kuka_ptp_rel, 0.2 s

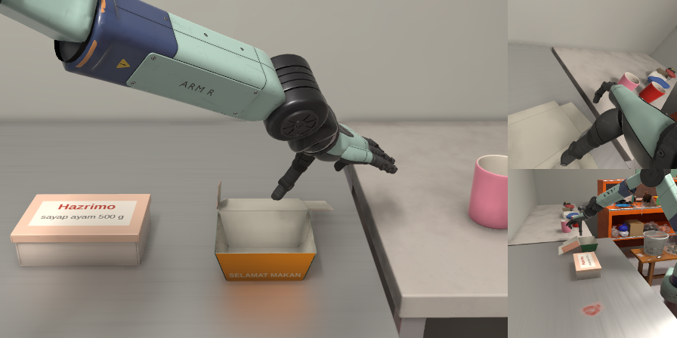R joints 83 36 -15 81 44 24 -24, 35 -700 90, 24 -14 -96, -15 -98 11, 96, tips 34 -27 116, 23 80 105, 4 149 106, -18 145 98, -40 123 85. Camera -427 -75 497, 62 -64 -44, -72 -70 0

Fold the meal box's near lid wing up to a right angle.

PTP_REL {A1 2.03, A2 0.13, A3 2.57, A4 0.33, A5 -0.08, A6 -1.49, A7 -5.76}
